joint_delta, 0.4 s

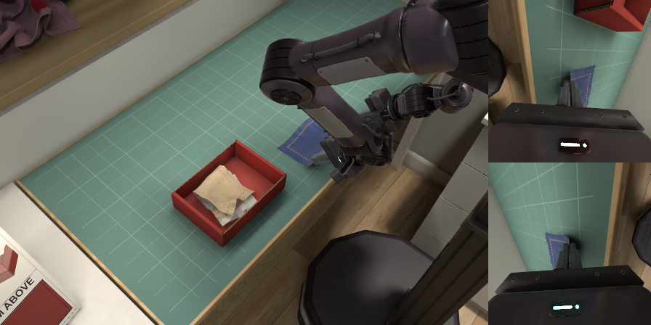R joints 12 36 -98 90 51 -45 -33, 317 -122 25, 65 0 -76, -76 0 -65, 2. L joints 55 12 -146 91 6 -73 49, 316 78 24, 65 0 -76, 76 0 65, 2. Torso joints 920. Base. Camera -25 783 979, 39 -47 -79, -74 -67 3

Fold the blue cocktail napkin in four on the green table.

R499502499502501500499515 L502496491500508496504510 B500500500
